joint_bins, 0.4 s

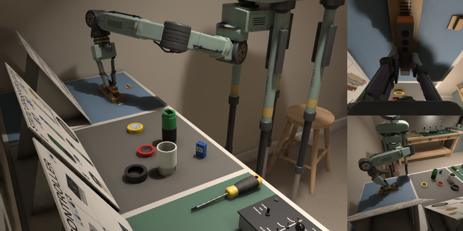R joints -32 109 88 91 -101 -110 24, 734 -57 911, -5 34 -94, -99 -15 0, 20. Torso joints 582. Camera 939 1224 1404, -31 -83 -45, -94 35 0

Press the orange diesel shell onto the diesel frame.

128 127 129 129 129 129 128 71 128
